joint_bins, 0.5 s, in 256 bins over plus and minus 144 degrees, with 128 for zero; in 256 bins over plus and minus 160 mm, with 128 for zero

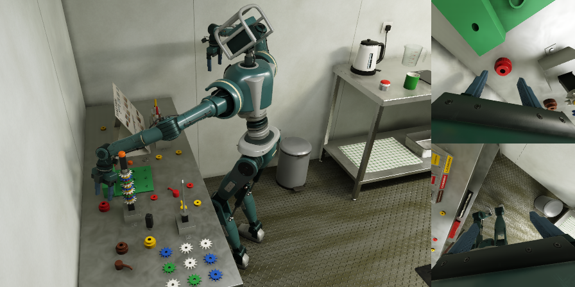R joints 129 59 -102 121 -62 98 -118, 345 -233 353, 0 0 -100, 0 -100 0, 110. L joints 88 78 -117 57 -90 60 71, 376 716 74, 1 26 -96, -100 3 0, 64. Torso joints 427. Base. Camera -648 1525 1157, 41 -72 -56, -87 -49 0

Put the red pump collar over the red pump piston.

128 128 128 128 128 128 128 255 124 126 128 125 131 125 127 148 128 128 128 128
